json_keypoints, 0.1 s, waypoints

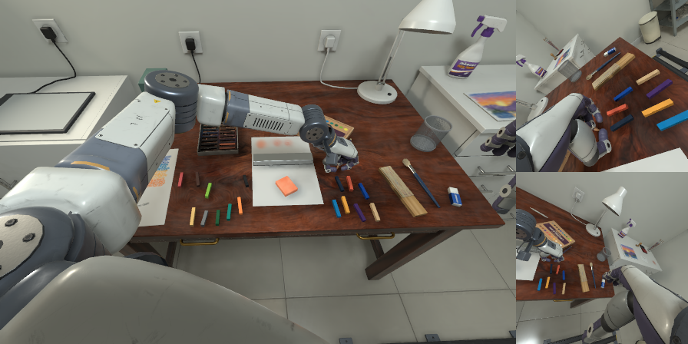R 450 -169 1080, 0 0 -100, 100 0 0, 96, tips 15 -12 123, 21 106 124, 4 106 125, -13 107 122, -28 104 102. L 623 25 783, 4 -5 -100, -61 79 -6, 5, tips 17 -32 106, 18 -62 108, 6 -43 74, -10 -40 66, -22 -39 59. Base. Camera 117 35 1325, 55 30 -78, 47 -88 0
{"right": {"points": [449.7, -168.5, 1200.3, 391.6, -168.6, 1080.3, 507.6, -168.5, 1080.2], "thumb": [15.0, -12.0, 123.1], "index": [21.1, 105.6, 124.2], "middle": [4.0, 106.3, 125.3], "ring": [-12.5, 106.7, 121.6], "little": [-28.1, 104.4, 102.2]}, "left": {"points": [618.3, 31.3, 903.0, 615.4, 35.0, 782.4, 630.8, 15.2, 784.0], "thumb": [17.3, -32.4, 106.2], "index": [18.2, -61.6, 108.0], "middle": [6.1, -43.3, 74.1], "ring": [-10.1, -40.1, 65.6], "little": [-21.6, -38.7, 59.0]}, "base": [0.0, 0.0, 0.000]}

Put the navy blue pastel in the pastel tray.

{"right": {"points": [449.7, -167.8, 1200.0, 391.6, -167.8, 1080.1, 507.6, -167.8, 1080.0]}, "left": {"points": [618.3, 29.7, 895.9, 615.5, 32.8, 775.3, 630.9, 12.7, 777.1], "thumb": [17.3, -31.8, 106.2], "index": [17.7, -62.0, 108.0], "middle": [6.6, -43.9, 74.5], "ring": [-10.2, -40.1, 65.8], "little": [-21.3, -38.7, 59.1]}, "base": [-0.1, 0.2, -0.001]}
